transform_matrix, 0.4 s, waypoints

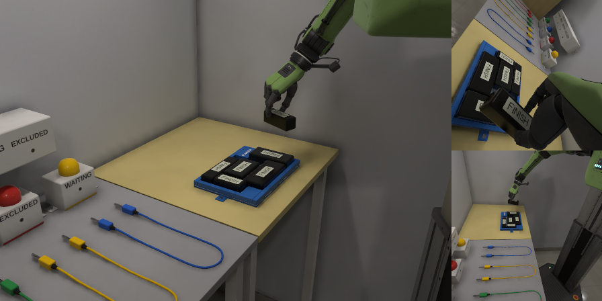R 203 -624 150, 18 -23 -96, 75 66 -2, 20, tips 15 22 124, 16 70 126, 6 45 63, -10 43 56. Base. Camera 231 514 546, 9 -90 -42, -99 -10 1
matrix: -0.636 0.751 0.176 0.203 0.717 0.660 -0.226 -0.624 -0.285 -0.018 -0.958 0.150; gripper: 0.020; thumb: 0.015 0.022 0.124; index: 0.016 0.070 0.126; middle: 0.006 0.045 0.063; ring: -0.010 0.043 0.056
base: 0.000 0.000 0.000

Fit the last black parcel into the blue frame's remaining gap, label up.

matrix: -0.794 0.537 0.284 0.269 0.519 0.843 -0.145 -0.578 -0.317 0.032 -0.948 0.181; gripper: 0.005; thumb: 0.016 0.036 0.121; index: 0.017 0.056 0.121; ring: -0.010 0.044 0.056
